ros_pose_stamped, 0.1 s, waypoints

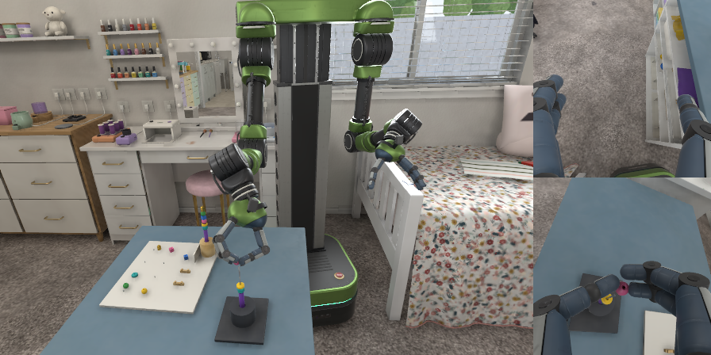R 773 -356 900, 71 -30 -64, -6 -93 37, 4, tips 0 -11 130, 12 7 130, -12 13 131. L 509 141 920, 75 -13 -64, -18 -98 0, 126, tips 0 75 145, 12 -74 147, -12 -74 147. Camera 1308 -350 1333, -91 11 -40, 13 99 -3
right_pose: {position: {x: 0.7727, y: -0.3560, z: 0.9000}, orientation: {x: 0.904, y: 0.046, z: 0.382, w: 0.186}}
right_gripper: {position: 0.0041}
right_thumb: {thumb_x: 0.0000, thumb_y: -0.0114, thumb_z: 0.1296}
right_index: {index_x: 0.0115, index_y: 0.0069, index_z: 0.1298}
right_middle: {middle_x: -0.0115, middle_y: 0.0127, middle_z: 0.1308}
left_pose: {position: {x: 0.5092, y: 0.1413, z: 0.9195}, orientation: {x: 0.903, y: -0.080, z: 0.421, w: 0.037}}
left_gripper: {position: 0.1261}
left_thumb: {thumb_x: 0.0000, thumb_y: 0.0752, thumb_z: 0.1454}
left_index: {index_x: 0.0115, index_y: -0.0741, index_z: 0.1465}
left_middle: {middle_x: -0.0115, middle_y: -0.0741, middle_z: 0.1465}

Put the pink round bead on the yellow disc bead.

right_pose: {position: {x: 0.7670, y: -0.3533, z: 0.8880}, orientation: {x: 0.904, y: 0.047, z: 0.383, w: 0.185}}
right_gripper: {position: 0.0012}
right_thumb: {thumb_x: 0.0000, thumb_y: -0.0100, thumb_z: 0.1284}
right_index: {index_x: 0.0115, index_y: 0.0076, index_z: 0.1297}
right_middle: {middle_x: -0.0115, middle_y: 0.0098, middle_z: 0.1298}
left_pose: {position: {x: 0.5094, y: 0.1415, z: 0.9194}, orientation: {x: 0.902, y: -0.085, z: 0.422, w: 0.039}}
